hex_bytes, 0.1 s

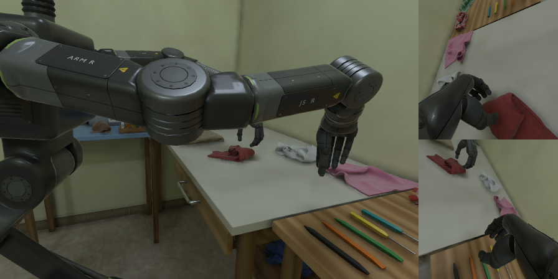R 273 197 521, 0 100 0, 42 0 91, 37, tips 15 21 124, 21 73 125, 4 73 125, -12 73 122, -28 75 109. L 163 259 945, -19 97 13, -81 -23 54, 42, tips 15 -18 124, 21 -75 125, 4 -75 125, -13 -76 122, -28 -78 109. Base. Camera 1139, 1 26 96, 100 -4 0

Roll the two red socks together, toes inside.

8008008008008008009D08008008008008008008008008008008008008008008007F87D08397D97F88248F2800800800800800800800800800800800800800800800800800800
